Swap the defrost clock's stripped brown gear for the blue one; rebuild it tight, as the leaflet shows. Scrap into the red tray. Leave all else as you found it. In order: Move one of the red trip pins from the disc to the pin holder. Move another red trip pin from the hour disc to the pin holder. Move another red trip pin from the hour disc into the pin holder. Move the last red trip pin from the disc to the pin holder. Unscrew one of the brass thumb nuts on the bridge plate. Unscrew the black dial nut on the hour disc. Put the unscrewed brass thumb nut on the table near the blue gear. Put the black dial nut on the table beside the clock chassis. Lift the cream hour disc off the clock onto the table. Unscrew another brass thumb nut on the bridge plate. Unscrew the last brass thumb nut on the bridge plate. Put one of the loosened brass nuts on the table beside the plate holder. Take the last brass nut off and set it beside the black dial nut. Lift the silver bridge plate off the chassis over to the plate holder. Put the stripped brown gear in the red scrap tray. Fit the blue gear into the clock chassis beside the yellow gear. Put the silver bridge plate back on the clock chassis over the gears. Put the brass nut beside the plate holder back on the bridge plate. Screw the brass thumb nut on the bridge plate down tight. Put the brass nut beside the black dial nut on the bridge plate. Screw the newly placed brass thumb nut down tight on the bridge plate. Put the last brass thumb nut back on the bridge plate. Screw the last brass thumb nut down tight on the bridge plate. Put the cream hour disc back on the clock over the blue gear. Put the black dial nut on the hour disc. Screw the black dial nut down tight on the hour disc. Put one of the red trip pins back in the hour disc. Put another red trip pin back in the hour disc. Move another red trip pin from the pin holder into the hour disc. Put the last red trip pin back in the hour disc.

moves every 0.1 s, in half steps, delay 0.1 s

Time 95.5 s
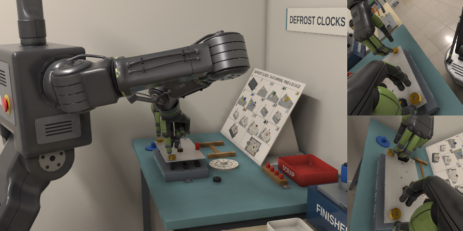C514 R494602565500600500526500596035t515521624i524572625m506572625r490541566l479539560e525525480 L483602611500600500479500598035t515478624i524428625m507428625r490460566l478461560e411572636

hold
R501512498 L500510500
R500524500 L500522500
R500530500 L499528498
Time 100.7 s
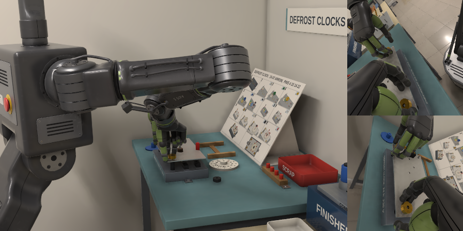C514 R488608562500600500526499596038t515522624i524571625m506579626r490541566l479539560e526532482 L478608609500600500479500598034t517477624i524428625m506429625r490460566l478461560e404576637

R502500540m500491498 L483498549t499500500
R528500544i500501500m500497499 L507500533t497503500
R543498532m500501500 L525500508
R535498508 L532498497
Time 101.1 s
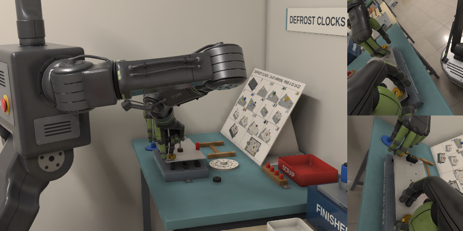C514 R491608570500600500526500596033t515522624i524571625m507570625r490541566l479539560e525531487 L476608615500600499479501598034t516477624i524428625m507428625r490460566l478461560e403575638

R528498492t499501500 L535496500
R530498492t495503500 L536498507
R533498495t493504499 L532498505m498509498
R532498483t492508499 L528498492m499509498
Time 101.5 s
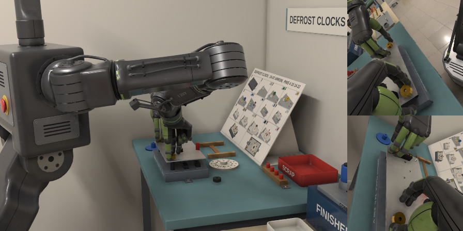C514 R496608569500600500526500596042t519514625i524572625m507572625r490541566l479539560e525530484 L483608615500600499480501598039t515478624i525424626m506424626r490460566l478461560e410574636

R524498470t494511498e499490460 L523500480i498506500
R487498475t499504500 L512498481i499505499m500499500
R456498493t502500500 Li500501500
R462500501t503498501 Lm500496501
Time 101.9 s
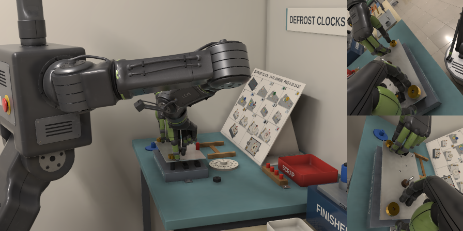C514 R498608565500600500526500596033t513524624i524572625m507572625r490541566l479539560e526529479 L487608612500600500479500598033t515478624i523430625m506430625r490460566l478461560e413574634

hold
Li500499500
hold
hold
hold
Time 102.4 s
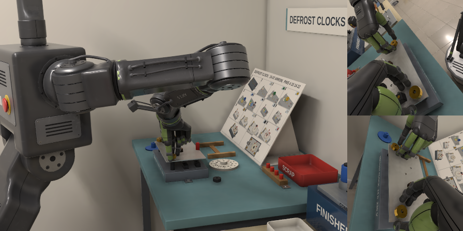C514 R495608565500600500526500596035t515522625i524572625m507572625r490541566l479539560e526530481 L487608612500600500479500598035t515478624i524428625m506428625r490460566l478461560e414574634

R525498495
R545496489 L497498495
R530496469 L496498478
R497498455 L492498464
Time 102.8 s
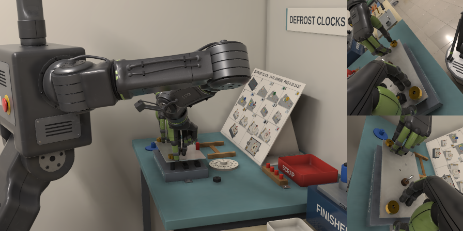C514 R501608564500600500526500596035t515522625i524572625m507572625r490541566l479539560e526529478 L487608611500600500479500598035t515478624i524428625m506428625r490460566l478461560e414574634

R474498475 L485498473
R465498504 L478498489t501498500
R457498516 L473498492t505494500
R446498513 L469498491t508493500
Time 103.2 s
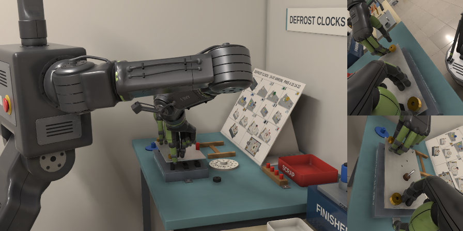C514 R498608560501600500528499596036t515522625i522574625m507572625r490541566l479539560e526530474 L485608607500600501479500598041t509484624i524428625m506428625r490460566l478461560e411576634

R441498503 L458498500t509490500
R448500501i501493500 L452498513t509488500
R471500519i500497500m500492499 L464496535t503493500
R502500540i500499500m500490498e498492541 L483498549t499500500
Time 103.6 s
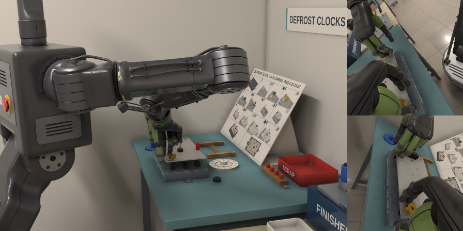C514 R487608563500600500526500596035t515522625i524571625m507574626r490541566l479539560e526533483 L476607611501600500479500598032t518475624i524428625m506428625r490460566l478461560e403576637

R528498544i500501500m500497500e498484527 L509500534t497503500
R541500531i500501500m500501500 L527500508
R535498508m500502500 L530498497
R528498492 L533496502m498503500
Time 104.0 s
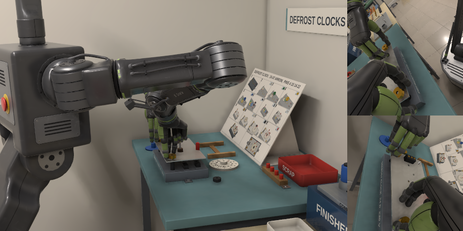C514 R493608570500600500526500597037t518520625i524571625m506571625r490541566l479539560e525530487 L478608615500600499480501598037t515477624i524428625m509423626r490460566l478461560e405575637

R530498492t495503499 L534498506m497507499
R533498495t492504499 L532500505m497510498
R532498483t491508498 L530500492m498510498
R527498464t493511498 L524500476i499505500m500505499
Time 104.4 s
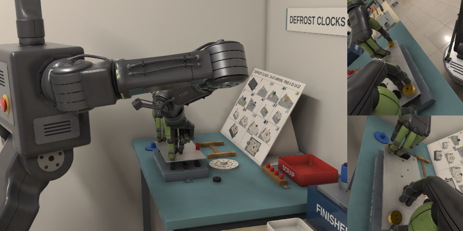C514 R498608568500600500527500596040t516516625i524572625m506572625r490541566l479539560e526530483 L485608615500600500479500598037t515478624i525423626m505429625r490460566l478461560e411574635

R507498448t499504499 L508496461i499505499m501499500
R487498446t502499501 L499494454i500501500
R473498471t503498501 L486498469m500495501
R466498502 L479498487
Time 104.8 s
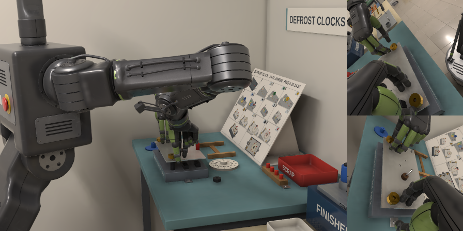C514 R499608559500600500527499596035t514522624i524572625m506572625r490541566l479539560e525530472 L486607608500600501479500598040t512484625i524429625m506429625r490460566l478461560e413576634

R457498516 L475500492
R445498515 L469500491t507492500
R440498505 L456498499t509490500
R450498500i500493499e501500532 L452498515t509488499
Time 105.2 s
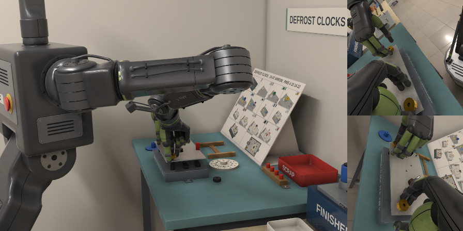C514 R491608562501600500527499596039t515522624i524573626m506579626r490541566l479539560e526532479 L481608608500600500479500598039t514481625i524428626m506428625r490460566l478461560e407577635

R472500517m500492499 L464496535t504493499
R502500540i500499500m500490498 L482498547t499501500
R528500544i500501500m500496499 L509500532t498503500
R541498531m500501500 L526500510
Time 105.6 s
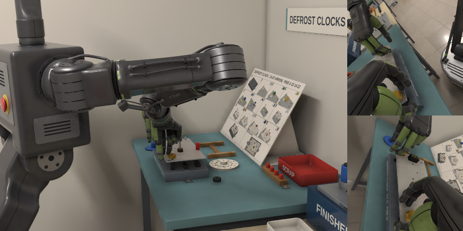C514 R489608567500600500526500596033t515522624i524571625m506570625r490541566l479539560e526531486 L476608615500600500479500598033t517476624i524428626m506428625r490460566l478461560e402576637

R535498508 L532498499t498502500m500501500
R528498492 L533496502t499501500
R530498492 L534498506m498508499e528488498
R533498495t493504499 L532500504m498511498
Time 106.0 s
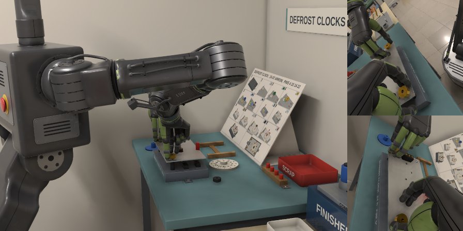C514 R495608569499600500526500596039t520517625i524572625m506572625r490541566l479539560e525530485 L481607615500600499480501598039t515478624i524428626m508421627r490460566l478461560e408575636

R532498485t492508499 L528498492m498510497
R527498466t494510498 L522500475i498505499m499504498
R505498447t499504499 L508498461i498505499m500499500
R485496445t502500500 L499494454i500501500m500494502
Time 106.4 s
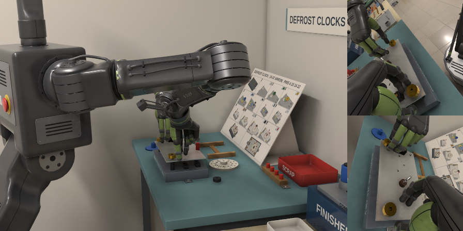C514 R501608564500600500526500596033t512524624i524572625m506572625r490541566l479539560e526530478 L487608612499600500479500598032t515478624i524428625m506434623r490460566l478461560e413574635

R473498471t503498501 L488496469
R466500502 L479498487
R457500516 L473498492t503494500
R446498513 L469498491t506492500
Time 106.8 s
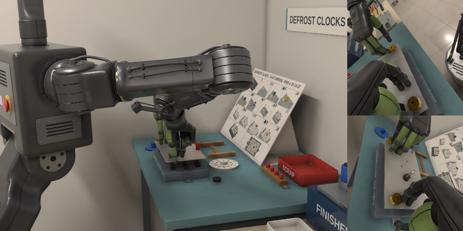C514 R497608560501600500528499596036t515522624i522575625m506572625r490541566l479539560e526531474 L485607607500600501479500598042t509485624i524428626m506428625r490460566l478461560e412575634

R443498504i502493500e502502536 L458498500t508490500
R450498500i501492500 L452498513t509488499
R471500519i500497500m501492499 L464498535t504493499
R502500540i499500500m500490498 L483498549t499500500
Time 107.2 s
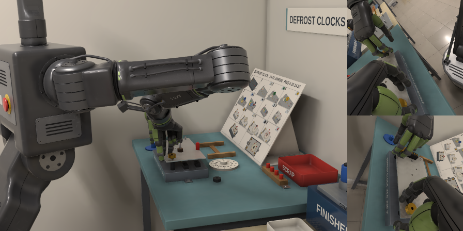C514 R487607562500600500526500596036t515522624i524570626m506577626r490541566l479539560e526532481 L477607610501600500479500598032t517476624i524428626m506428625r490460566l478461560e404576637

R528500544i499502500m500496499 L507500533t497503501
R541498531m500500499 L525500508
R535498508m500502501 L532498497t499502500
R528498492 L535496502
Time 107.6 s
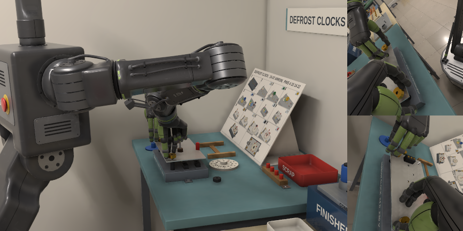C514 R493608570500600500526500597037t519519625i523572626m506571625r490541566l479539560e525531486 L479607615500600499480501598038t515478625i524429626m508422626r490460566l478461560e406575637

R530498492t495503500 L534498506m498507499
R533498495t492504499 L532500505m498510498
R532498483t492508499 L528500492m499510498
R524498470t494510498 L522500475i498505499m500505499
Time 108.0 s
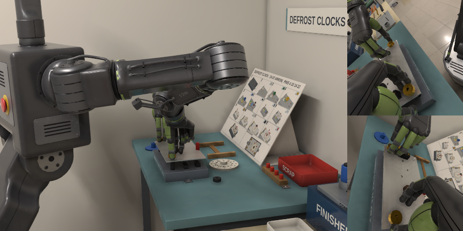C514 R498608568500600500526500596040t515517625i523572626m506572626r490541566l479539560e526530483 L485607615500600499479500598037t515478624i525424626m506429625r490460566l478461560e411574635

R487498475t499503500 L510496461i498505499m500499500
R456498493t502499500 L499494454i499501499
R462498501 L486498471m500496501
L476500489i501499501
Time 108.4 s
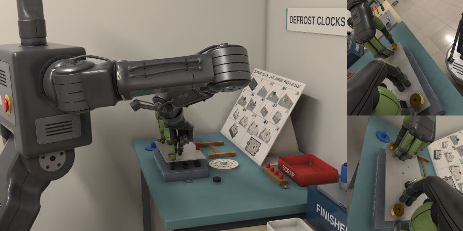C514 R495608565500600500526500596034t514523624i523572626m506572626r490541566l479539560e526531479 L487607608500600500479500598038t513482625i523429625m506430625r490460566l478461560e413575634

L473498492t504494500i501499501
L472498488
L463500497t508491500
L457498510t507488499
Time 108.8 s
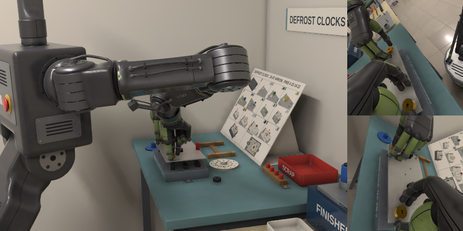C514 R495608565500600500526500596035t515522624i523572626m506572626r490541566l479539560e526531480 L480607607500600500479500598038t515481625i524428626m506428625r490460566l478461560e407577635

R499498498 L471498512t503493499
Lt499500500
Lt498503500
L500498500
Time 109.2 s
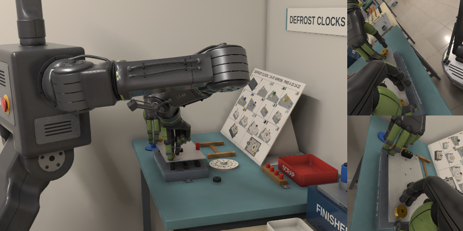C514 R494608565500600500526500596035t515522624i523572626m506572626r490541566l479539560e526531480 L477607609500600500479500598033t517476624i524428626m506428625r490460566l478461560e404577636

Lt499502500
Lt499501500
hold
R496498499
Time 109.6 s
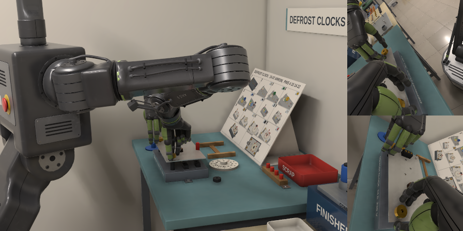C514 R495608565500600500526500596035t515522624i523572626m506572626r490541566l479539560e526531480 L477607609500600500479500598035t515478624i524428626m506428625r490460566l478461560e404577636

hold
hold
hold
R525498495e500486485 L493498523
R545498489 L491498545
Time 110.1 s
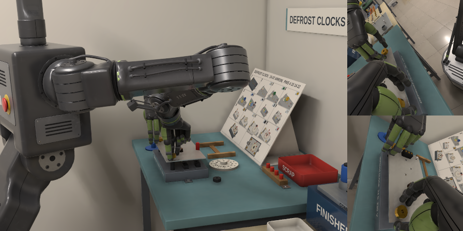C514 R494608565500600500526500596035t515522624i523572626m506572626r490541566l479539560e526531481 L477607609500600500479500598035t515478624i524428626m506428625r490460566l478461560e404577636

R530498471 L505496533
R496500457 L522498504
R476498474 L530496497
R468498503 L535496502
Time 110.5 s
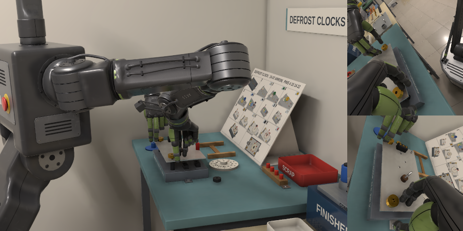C514 R499608560500600500526500596035t515522624i523572626m506572626r490541566l479539560e525530473 L477607615499600499480500598037t515478624i524428626m508426626r490460566l478461560e404575637

R459500517 L535498508m498507499
R450502514i501494499 L527500506m498509498
R449500503i501490498 L521498492m499507498
R452500500i500492499m500496499 L520498477i498508499m500502499
